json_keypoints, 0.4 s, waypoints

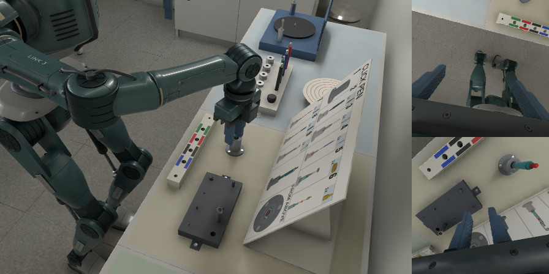R 552 -60 162, 0 1 -100, 37 93 1, 27. L 305 178 337, 0 0 -100, 0 -100 0, 110. Base. Camera 696 -703 803, -22 67 -70, 94 35 4
{"right": {"points": [551.7, -61.0, 281.8, 543.3, -81.6, 161.6, 560.5, -37.8, 162.1]}, "left": {"points": [304.8, 178.3, 457.2, 305.0, 113.0, 337.3, 304.7, 243.0, 337.0]}, "base": [0.0, 0.0, 0.000]}

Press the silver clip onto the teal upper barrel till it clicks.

{"right": {"points": [562.0, -130.5, 262.2, 574.5, -148.8, 142.0, 549.9, -108.7, 142.5]}, "left": {"points": [304.7, 178.0, 457.3, 304.9, 112.8, 337.4, 304.6, 242.8, 337.2]}}
